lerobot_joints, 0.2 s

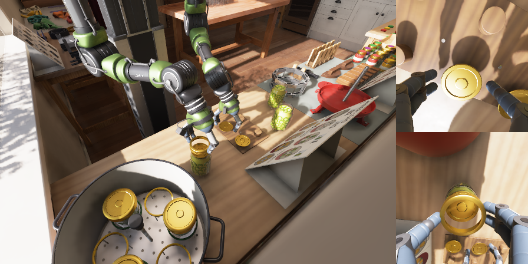R joints -20 -5 106 -7 -62 -169, 480 -91 164, 0 0 -100, -98 -17 0, 64, tips 0 -40 145, 12 41 147, -12 41 146. L joints -23 -16 95 -32 -51 -126, 388 136 38, -1 0 -100, 96 28 -1, 79, tips 0 48 145, 12 -48 147, -12 -47 147. Torso joints 792. Base. Camera 787 -332 641, -54 41 -73, 62 79 -2
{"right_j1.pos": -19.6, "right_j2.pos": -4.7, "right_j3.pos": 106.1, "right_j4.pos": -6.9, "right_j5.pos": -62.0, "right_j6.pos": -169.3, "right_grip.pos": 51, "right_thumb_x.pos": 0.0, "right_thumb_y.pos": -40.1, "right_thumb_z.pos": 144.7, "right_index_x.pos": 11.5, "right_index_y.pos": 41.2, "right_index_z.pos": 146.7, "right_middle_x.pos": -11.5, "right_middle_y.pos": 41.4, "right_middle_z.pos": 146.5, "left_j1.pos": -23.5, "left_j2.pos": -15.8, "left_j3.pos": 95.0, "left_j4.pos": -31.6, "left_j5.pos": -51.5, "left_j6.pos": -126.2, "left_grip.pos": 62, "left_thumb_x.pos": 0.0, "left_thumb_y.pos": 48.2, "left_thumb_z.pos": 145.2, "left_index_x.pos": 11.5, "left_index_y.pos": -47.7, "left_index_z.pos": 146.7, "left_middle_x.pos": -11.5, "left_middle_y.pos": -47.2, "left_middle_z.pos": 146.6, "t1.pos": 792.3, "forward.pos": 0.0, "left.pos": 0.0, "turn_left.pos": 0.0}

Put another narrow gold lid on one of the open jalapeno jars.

{"right_j1.pos": -19.6, "right_j2.pos": -4.8, "right_j3.pos": 105.9, "right_j4.pos": -7.0, "right_j5.pos": -61.7, "right_j6.pos": -169.3, "right_grip.pos": 39, "right_thumb_x.pos": 0.0, "right_thumb_y.pos": -8.8, "right_thumb_z.pos": 137.0, "right_index_x.pos": 11.5, "right_index_y.pos": 15.2, "right_index_z.pos": 141.8, "right_middle_x.pos": -11.5, "right_middle_y.pos": 14.4, "right_middle_z.pos": 141.5, "left_j1.pos": -23.5, "left_j2.pos": -15.7, "left_j3.pos": 95.0, "left_j4.pos": -31.6, "left_j5.pos": -51.5, "left_j6.pos": -126.3, "left_grip.pos": 58, "left_thumb_x.pos": 0.0, "left_thumb_y.pos": 43.2, "left_thumb_z.pos": 145.2, "left_index_x.pos": 11.5, "left_index_y.pos": -43.7, "left_index_z.pos": 146.7, "left_middle_x.pos": -11.5, "left_middle_y.pos": -43.2, "left_middle_z.pos": 146.7, "t1.pos": 792.3, "forward.pos": 0.1, "left.pos": 0.0, "turn_left.pos": 0.0}
